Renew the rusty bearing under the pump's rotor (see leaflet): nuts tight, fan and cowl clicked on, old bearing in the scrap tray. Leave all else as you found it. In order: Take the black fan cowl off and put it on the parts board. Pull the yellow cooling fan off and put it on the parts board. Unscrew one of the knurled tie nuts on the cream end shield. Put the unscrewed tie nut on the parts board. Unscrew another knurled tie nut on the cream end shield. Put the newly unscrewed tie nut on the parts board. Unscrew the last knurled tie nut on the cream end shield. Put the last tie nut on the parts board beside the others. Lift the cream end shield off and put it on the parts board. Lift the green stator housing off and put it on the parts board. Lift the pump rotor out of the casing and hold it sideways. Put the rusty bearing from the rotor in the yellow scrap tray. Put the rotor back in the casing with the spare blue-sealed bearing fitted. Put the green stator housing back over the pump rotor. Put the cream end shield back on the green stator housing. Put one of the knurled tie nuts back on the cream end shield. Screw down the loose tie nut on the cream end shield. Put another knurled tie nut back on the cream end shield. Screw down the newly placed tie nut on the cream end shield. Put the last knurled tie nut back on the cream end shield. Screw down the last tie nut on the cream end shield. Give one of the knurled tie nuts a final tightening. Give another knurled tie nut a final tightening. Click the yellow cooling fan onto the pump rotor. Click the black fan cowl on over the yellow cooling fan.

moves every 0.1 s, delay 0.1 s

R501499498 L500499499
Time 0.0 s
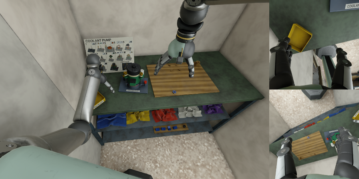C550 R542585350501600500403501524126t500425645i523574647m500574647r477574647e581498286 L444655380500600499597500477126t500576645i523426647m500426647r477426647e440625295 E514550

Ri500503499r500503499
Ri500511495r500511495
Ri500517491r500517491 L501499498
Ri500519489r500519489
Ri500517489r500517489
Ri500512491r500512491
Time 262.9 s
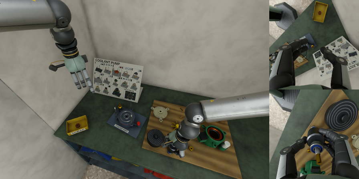C545 R552669310498600505461495592043t500473644i523522645m500534646r477524646e615557301 L434598363500600500448500586035t500527645i523474646m500474646r477397629e399511297 E499545

R500484498
R499477500
R499473499
R499467499
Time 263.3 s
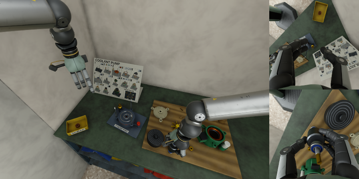C545 R552664309498600504461495592043t500473644i523522645m500534647r477524646e616554300 L434598363500600500448500586035t500527645i523474646m500474646r477397629e399511297 E499545

R500462498e503475496
R500466499
R499475499
R499486499
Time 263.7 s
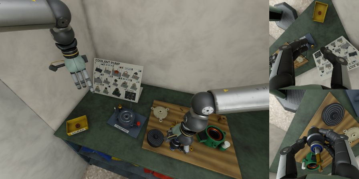C545 R552651309498600505461495592043t500473644i523522645m500534647r477524646e618546299 L434598363500600500448500586035t500527645i523474646m500474646r477397629e399511297 E499545

hold
R500497499
hold
hold
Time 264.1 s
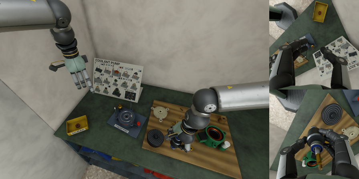C545 R552648309498600505461495592043t500473644i523522645m500534647r477524646e618544298 L434598363500600500448500586035t500527645i523474646m500474646r477397629e399511297 E499545

hold
R499497498
hold
hold
R499497499
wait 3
B501504500
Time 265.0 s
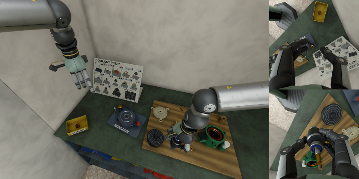C545 R551648309498600504461495592043t500473644i523522645m500534647r477524646e618545298 L434598363500600500448500586035t500527645i523474646m500474646r477397629e399511297 E499545

B504516501
B507529501
B508535501
B507530502
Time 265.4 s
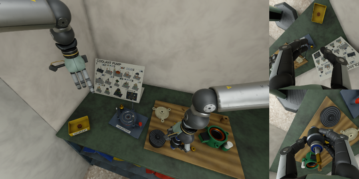C545 R550648310497600505461495592043t500473644i523522645m500534647r477524646e615545299 L433597363499600500448500586035t500527645i523474646m500474646r477397629e396511298 E499545

B504516502
hold
hold
hold
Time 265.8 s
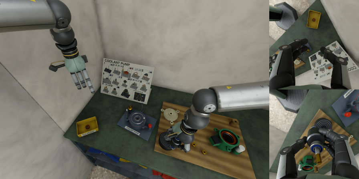C545 R553647309499600504461496592043t500473644i523522645m500534647r477524646e623544297 L435599362502600500448501585035t500527645i523474646m500474646r477397629e404511296 E499545

hold
hold
hold
hold
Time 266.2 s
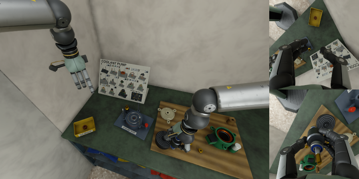C545 R551648310498600505461495592043t500473644i523522645m500534647r477524646e616545299 L433597363500600500448500586035t500527645i523474646m500474646r477397629e397511298 E499545

hold
hold
R503497498
L501499498
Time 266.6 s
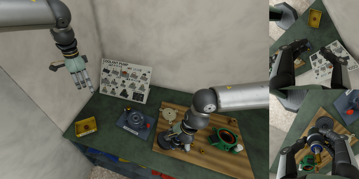C545 R552648309498600504461495592043t500473644i523522645m500534647r477524646e619545298 L434598363500600500448500586035t500527645i523474646m500474646r477397629e399511297 E499545

hold
hold
hold
R498489500500498500500
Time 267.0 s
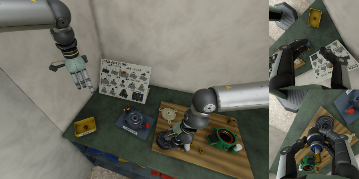C545 R551648310498600504461495592043t500473644i523522645m500534647r477524646e618545298 L433598363500600500448500586035t500527645i523474646m500474646r477397629e399511297 E499545

R497483502500495500500
R493479505501493500500
R489478509501491500500
R482475516500486500500
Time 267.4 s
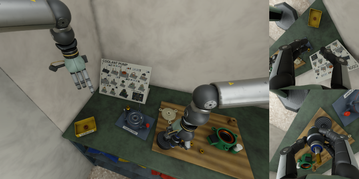C545 R550643311498600504455495589043t500473644i523522645m500534647r477524646e617542299 L433598363500600500448500586035t500527645i523474646m500474646r477397629e399511297 E499545

R476472523500480500500
R474473525501476500500
R475476524501474500500e476483513
R476480522500473500500e475485513
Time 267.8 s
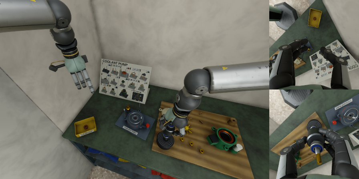C545 R541633320497600504432495573043t500473644i523522645m500534647r477524646e610535303 L434598363500600500448500586035t500527645i523474646m500474646r477397629e399511297 E499545

R477481522501473500500e475487512
R478484521501474500500i500485495m500473493e477490511
R478486521501473501500e476491510
R478488521500473501500e475491510
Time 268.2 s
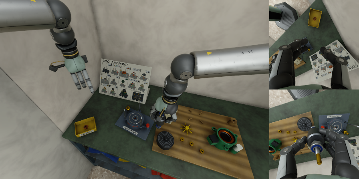C545 R531626330496600502409495541043t500473644i523522645m500534647r477524646e600529309 L434598363500600500448500586035t500527645i523474646m500474646r477397629e399511297 E499545

R479489521501474500500e473492510
R478489521501473500500e471493510
R477491521501473500500e469495510
R476494523501473500500e466496510
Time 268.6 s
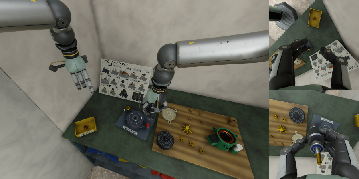C545 R521623340495600500400495501043t500473644i523522645m500534647r477524646e589526313 L434598363500600500448500586035t500527645i523474646m500474646r477397629e399511297 E499545

R475498524501473500500e463498510 L500499498
R474504525501474501500e459501510
R474511525500474501500e457506510
R477522522501476500500e459515510
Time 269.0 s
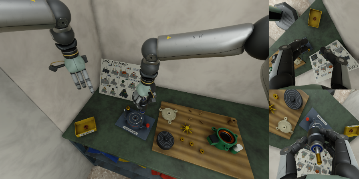C545 R510624351496600498408495462043t500473644i523522645m500534647r477524646e573525317 L434598363500600500448500586035t500527645i523474646m500474646r477397629e399511297 E499545

R482531516501479500500e464521509
R492529508501485500500e477519506
R499519502501492501500e489512503
R502508498501497501500
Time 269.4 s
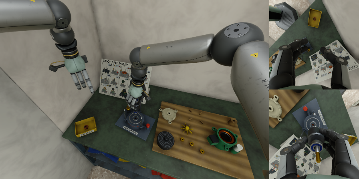C545 R502636359497600497424496435043t500473644i523522646m500534647r477524646e560532320 L434598362500600500448500586035t500527645i523474646m500474646r477397629e400511297 E499545

hold
hold
R501496498500500500500
hold
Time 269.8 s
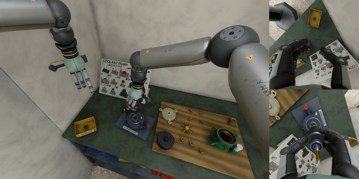C545 R502639360496600498426496433043t500473644i523522646m500534647r477524646e559533320 L434598362500600500448500586035t500527645i523474646m500474646r477397629e399511297 E499545

R501498499
R502505500
R502513501
R502518501
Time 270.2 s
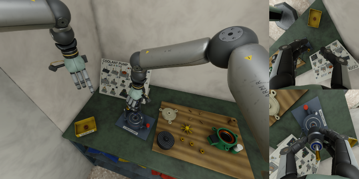C545 R502640360497600498426496433043t500473644i523522646m500534647r477524646e559534320 L434598362500600500448500586035t500527645i523474646m500474646r477397629e399511297 E499545

R501519500499500501500
R501514499
R501508498
R501501498
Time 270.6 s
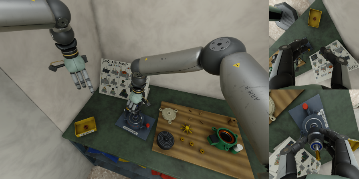C545 R502649361496600496426494433043t500473644i523522646m500534647r477524646e557541321 L434598362500600500448500586035t500527645i523474646m500474646r477397629e399511297 E499545

hold
hold
hold
hold
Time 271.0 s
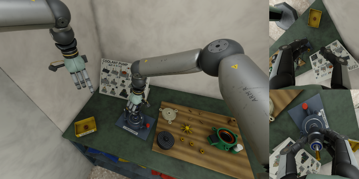C545 R502651361496600497426495433043t500473644i523522646m500534647r477524646e557541322 L434598362500600500448500586035t500527645i523474646m500474646r477397629e399511297 E499545

R502495499
hold
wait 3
R501497499
R501498499
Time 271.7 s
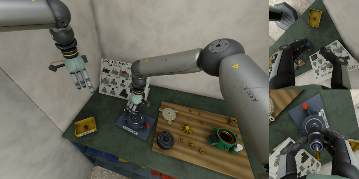C545 R502650361496600497426495433043t500473644i523522646m500534647r477524646e557541322 L434598362500600500448500586035t500527645i523474646m500474646r477397629e399511297 E499545

R501499498
R501501498
R501502498
R501502498
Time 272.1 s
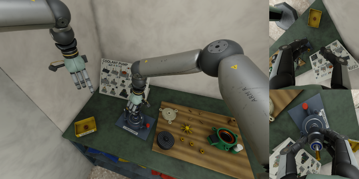C545 R502652361496600497426495433043t500473644i523522646m500534647r477524646e557542322 L434598362500600500448500586035t500527645i523474646m500474646r477397629e399511297 E499545

R501502498
R501503497
R503505498
R503507499
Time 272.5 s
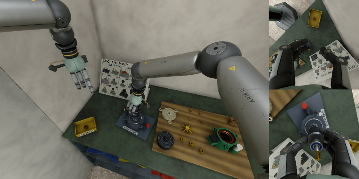C545 R502653361495600497426494433043t500474644i523522646m500534647r477524646e557543322 L434598363500600500448500586035t500527645i523474646m500474646r477397629e399511297 E499545

R503509499
R502511498
R502512498
R503512497
